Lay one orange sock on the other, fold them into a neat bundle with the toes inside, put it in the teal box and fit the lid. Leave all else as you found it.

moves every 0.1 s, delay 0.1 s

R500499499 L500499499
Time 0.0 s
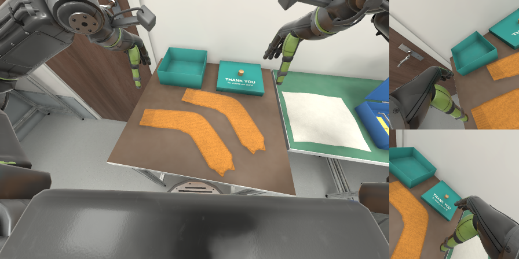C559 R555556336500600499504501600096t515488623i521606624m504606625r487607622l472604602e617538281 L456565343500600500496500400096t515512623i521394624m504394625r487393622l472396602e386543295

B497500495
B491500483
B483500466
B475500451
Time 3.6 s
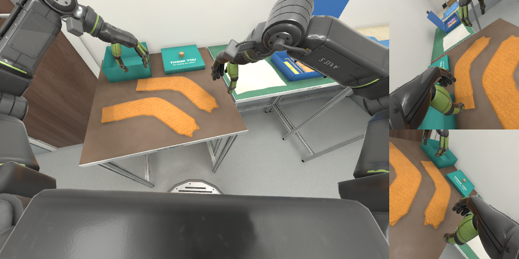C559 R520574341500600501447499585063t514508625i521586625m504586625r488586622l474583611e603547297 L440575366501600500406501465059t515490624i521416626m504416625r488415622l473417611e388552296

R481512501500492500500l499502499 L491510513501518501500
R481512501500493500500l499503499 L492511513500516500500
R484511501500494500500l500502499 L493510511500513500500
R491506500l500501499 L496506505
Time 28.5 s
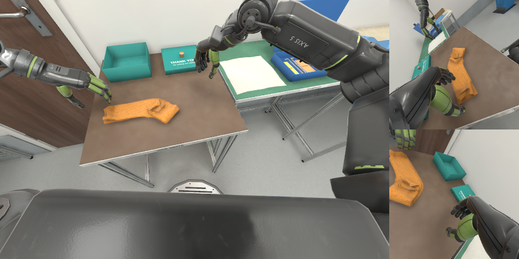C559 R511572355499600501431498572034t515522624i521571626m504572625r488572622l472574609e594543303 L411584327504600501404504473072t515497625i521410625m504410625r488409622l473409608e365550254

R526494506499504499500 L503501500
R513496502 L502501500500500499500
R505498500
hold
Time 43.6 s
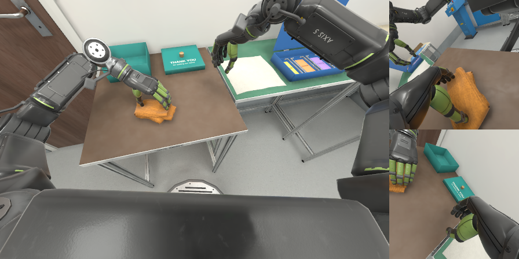C559 R523570358500600500435500576034t515522624i521571626m504572625r488572622l472574609e599542299 L459596335514599497404515523096t516513622i521402625m504402625r488402622l473404606e385571289

L503489497t501492502
L502479497500500499500t501491502i500501500
L505472496501502502500t500492501m500501500
L509472493501505505500t499498501
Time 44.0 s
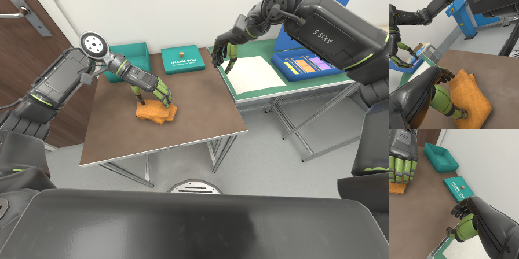C559 R523570358500600500435500576034t515522624i521571626m504572625r488572622l472574609e599542299 L460589334513599497404513525087t517503624i521402625m504401625r488401622l472402606e386569291

L515478490502509509500t498501500
L518486487504511511500
L517490488504510511500t499501500
L514492490503508509500
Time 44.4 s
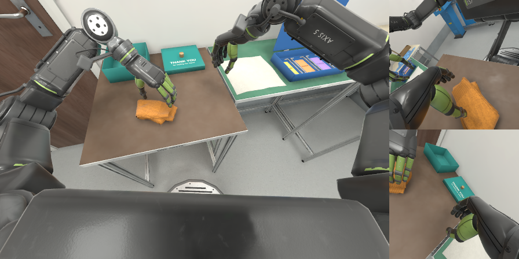C559 R523570358500600500435500576034t515522624i521571626m504572625r488572622l472574609e599542299 L465583330500600500407500537087t515504624i521402625m504402625r488401622l472402606e391565297

L508495493502505505500
hold
hold
hold
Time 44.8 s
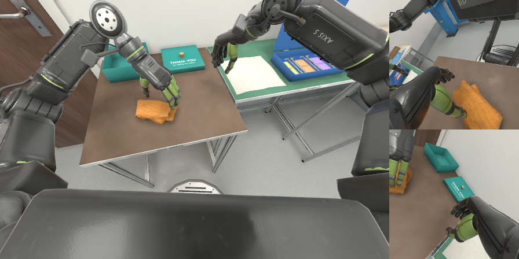C559 R522570358500600500435500576034t515522624i521571626m504572625r488572622l472574609e599542299 L468582328493600503410493542088t515505625i521402625m504402625r488401622l472402606e395562301

L501508499500495499500t500504500i500496500m500496500r500497500l500497498
L502518498500491499500
L501521497500493500500i500498500
L500520498500496500500
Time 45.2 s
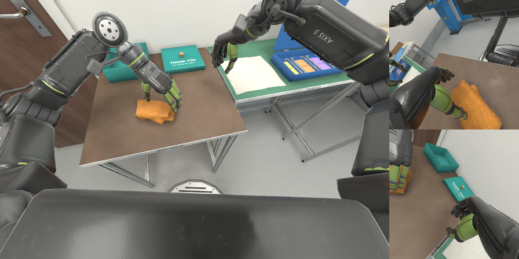C559 R522570358500600500435500576034t515522624i521571626m504572625r488572622l472574609e599542299 L468587328494600502406493535095t515508624i521398625m504399625r487398622l473402606e394565299

L501519499500498500500
L500518499l499496498
L500516499
L500515499
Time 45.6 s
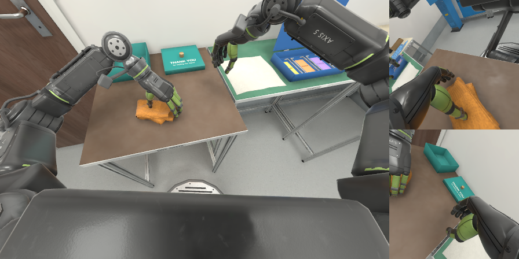C559 R523570358500600500435500576034t515522624i521571626m504572625r488572622l472574609e599542299 L468595328493600502406493532095t515509624i521398625m504398625r487398622l473401605e392568297

L500509499
hold
hold
Lt501499501
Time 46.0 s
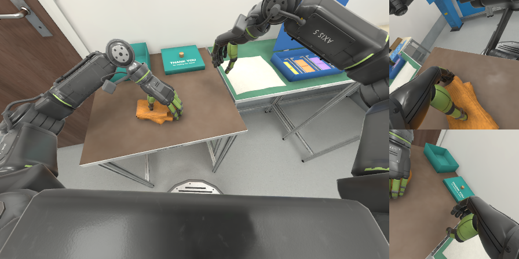C559 R523570358500600500435500576034t515522624i521571626m504572625r488572622l472574609e599542299 L468598328493600502406493532096t515509624i521398625m504398625r487398622l472400605e392570296

hold
Lt501496501i500502500m500502500r500501500l500501500
L499501500t500494502i500503501m500501500r500506500l500503502
L497501500t500499500i500501500r500502500l500502501
L496501500500500500500t500496500i500504500m500504500r500503500
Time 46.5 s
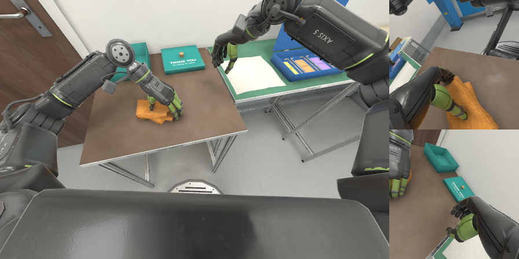C559 R522570358500600500435500576034t515522624i521571626m504572625r488572622l472574609e599542299 L468598328493600502406493532093t515508624i521400626m504399625r488400622l473403606e392570296

L496501500m500505500r500504500l500501501
L497501500t500495500i500504500m500505500r500504500
L497501500t501494500i500504500m500505500r500504500l500504502
L496501500500500500500t501494500m500505500r500504500
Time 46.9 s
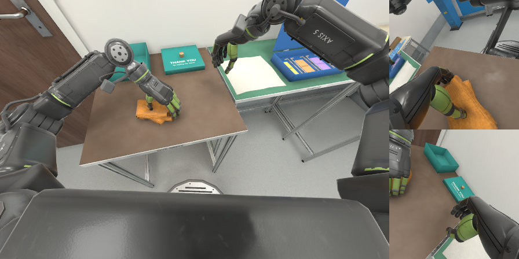C559 R522570358500600500435500576034t515522624i521571626m504572625r488572622l472574609e599542299 L467598328492600503406492532085t514505624i521405626m504404625r488405622l473405607e392570296

L496501501t501493501i500504500m500505500l500503501
L497500500500500500500t501492501i500503500m500505500r500504500
L497500500i500504500m500505500r500504500l500504501
L497501500500500500500i500504500m500505500r500504500
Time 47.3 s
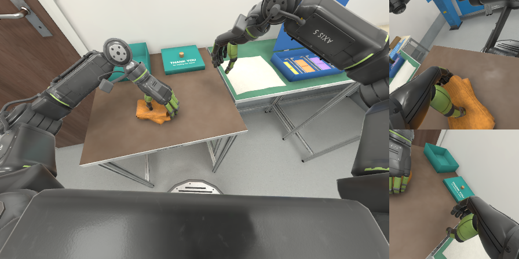C559 R522570358500600500435500576034t515522624i521571626m504572625r488572622l472574609e599542299 L465598329492600503406491532075t515499624i521409626m504410625r488409622l473409608e391570296

L497501500t501495500m500505500r500504500l500505500
L497501500500500501500i500504500m500505500r500504500
L497501500t500493500i500504500m500505500r500504500l500505500
L497501500t500495500i500504500m500504500r500505500
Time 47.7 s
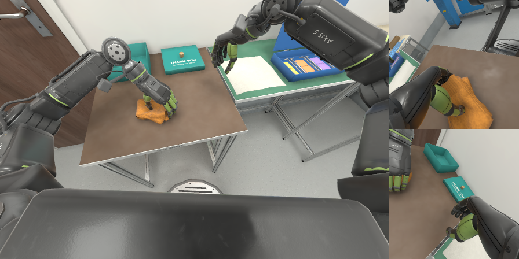C559 R522570358500600500435500576034t515522624i521571626m504572625r488572622l472574609e599542299 L464598329490599504406490532065t515495624i521414626m504416625r488414622l473415609e391569295

L497501500500500500500t500493500i500504500m500505500r500505500l500505500
L497501500500500501500i500504500m500504500r500505500
L496501500t501492500i500504500m500505500r500505500l500505500
L497501500500500501500t501495500i500505500m500504500r500505500
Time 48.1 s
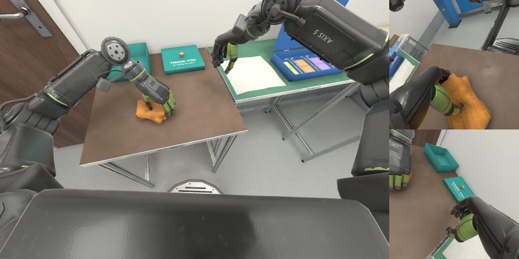C559 R523570358500600500435500576034t515522624i521571626m504572625r488572622l472574609e599542299 L463598330489599504406488532055t514490624i521419626m504422625r488420622l473420609e391569295

L497501500500500501500t501493500i500505500m500505500r500506500l500505500
L497501500500500501500i500505500m500504500
L497500500500500502500t501493500i500506500m500505500r500506500l500505500
L497500500501500502500t500490500i500506500m500504500
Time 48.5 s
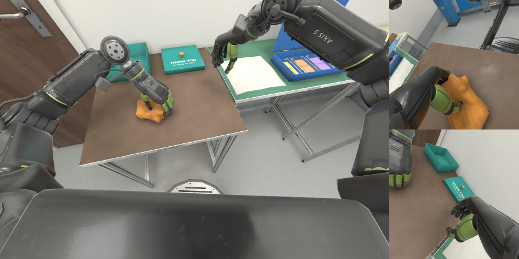C559 R523570358500600500435500576034t515522624i521571626m504572625r488572622l472574609e599542299 L462598330487599504406486532044t515485624i521424626m504427625r488427622l473426609e390569295

L497501500501500502500t500493500i500506500m500505500r500505500l500505500
L497501500t500490500i500506500m500505500r500504500
L497500500500500501500t500493500i500506500m500505500r500505500l500505500
L497500500t501497500i500503500m500501500r500506499l500506500
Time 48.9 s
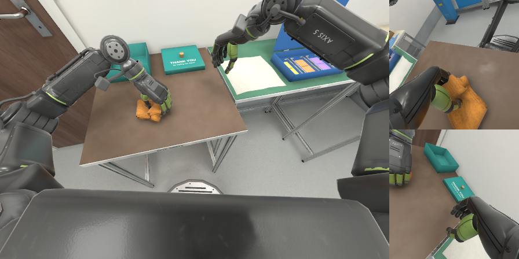C559 R523570358500600500435500576034t515522624i521571626m504572625r488572622l472574609e599542299 L460598331484599506407483532032t514479624i521431626m504433626r488432622l473431609e390568295

Lt501488497i500508498m500504498r500507499l500507500
L499501499t502479494i500512496m500507497r500506500
Lt502475493i500513496m501508498r500504500l500503500
hold
